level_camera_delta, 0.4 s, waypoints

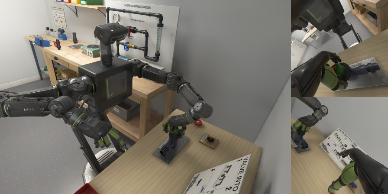R -111 490 448, 33 94 -10, 90 -35 -27, 96, tips 15 -12 123, 24 105 124, 6 106 125, -10 40 66, -21 39 59. L 186 607 659, -1 100 -1, 91 1 -42, 64, tips 15 -7 124, 24 -86 125, 7 -86 125, -10 -40 66, -22 -39 59. Base. Camera 713, 3 51 86, 100 -5 0

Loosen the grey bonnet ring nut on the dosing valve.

R501500501499500500500t500500500i499500500m500500500r500500500l501499500 L502500500501500499499t500499500i500500500m500501500r500500499l500500500 B500500500
